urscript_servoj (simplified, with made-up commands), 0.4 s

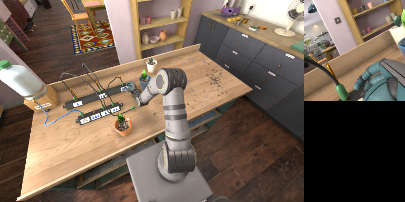R joints 21 44 22 115 -8 -52 64, 619 49 52, 69 65 -31, 70 -71 5, 12, tips 15 22 90, 14 57 92, 5 36 62. Torso joints 527. Base. Head -25 52. Camera 8 127 632, 56 -26 -79, -42 -91 0
servoj([0.3691, 0.7611, 0.3908, 2.0122, -0.1367, -0.9087, 1.1190])
rq_move(217)
set_thumb([0.015, 0.022, 0.090])
set_index([0.014, 0.057, 0.092])
set_middle([0.005, 0.036, 0.062])
set_torso([0.527])
set_base([0.000, 0.000, 0.0000])
set_head([-0.4378, 0.9092])

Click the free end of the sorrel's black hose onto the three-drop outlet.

servoj([0.3216, 0.5049, 0.3537, 2.2383, -0.1549, -0.7641, 0.9323])
set_thumb([0.014, 0.022, 0.091])
set_index([0.015, 0.057, 0.092])
set_middle([0.005, 0.037, 0.062])
